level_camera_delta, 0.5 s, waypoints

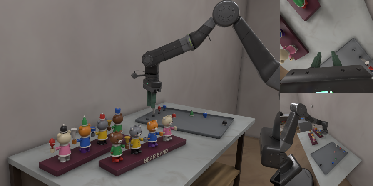R 62 321 1250, 0 100 0, -35 0 94, 34. Base. Camera 458, 0 21 98, 100 -2 0

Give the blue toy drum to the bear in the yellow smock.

R550528680500500500500 B500500500
